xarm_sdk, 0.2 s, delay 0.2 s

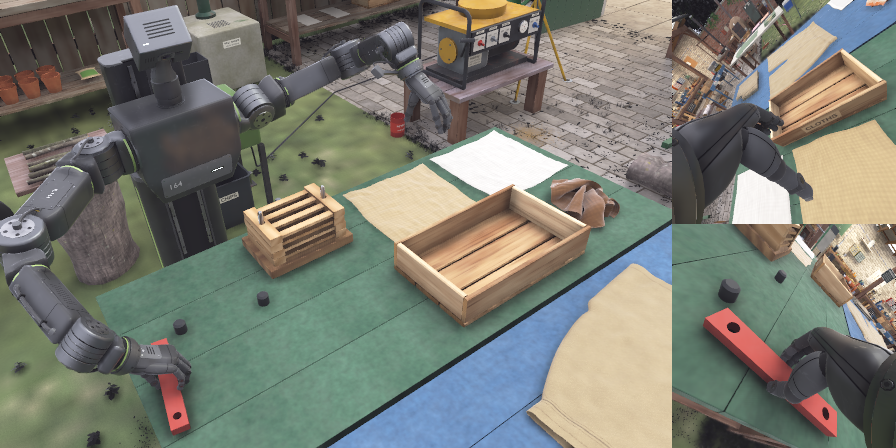R 585 -302 17, 0 0 -100, 13 99 0, 26, tips 14 20 104, 17 59 106, 4 58 106, -10 58 102, -23 53 92. L 477 454 251, 0 -1 -100, -98 -21 0, 81, tips 13 10 103, 18 -89 104, 3 -90 105, -11 -90 102, -24 -88 86. Base. Camera 1329 -387 858, -67 44 -60, 59 80 -6
right.set_servo_cartesian([584.7, -302.3, 17.5, 179.9, -0.2, 172.7])
right.set_gripper_position(271)
right.move_thumb(14.0, 20.3, 104.4)
right.move_index(16.8, 58.8, 105.5)
right.move_middle(3.8, 58.2, 105.7)
right.move_ring(-10.3, 57.8, 101.6)
right.move_little(-23.4, 53.1, 91.9)
left.set_servo_cartesian([477.5, 454.3, 250.9, 179.9, -0.4, -78.0])
left.set_gripper_position(850)
left.move_thumb(12.7, 10.4, 103.3)
left.move_index(17.7, -89.1, 104.2)
left.move_middle(3.3, -89.6, 105.2)
left.move_ring(-10.5, -90.1, 102.1)
left.move_little(-23.7, -87.9, 85.7)
base.move(0.0, 0.0, 0.0)

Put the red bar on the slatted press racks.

right.set_servo_cartesian([581.5, -296.1, 64.8, 180.0, -0.3, 169.9])
right.set_gripper_position(118)
right.move_thumb(16.1, 55.1, 88.5)
right.move_index(16.7, 36.9, 97.8)
right.move_middle(4.2, 45.9, 101.4)
right.move_ring(-10.0, 54.3, 100.6)
right.move_little(-23.4, 53.2, 91.9)
left.set_servo_cartesian([477.2, 454.5, 250.9, 179.9, -0.5, -78.0])
base.move(0.3, 0.1, 0.0)
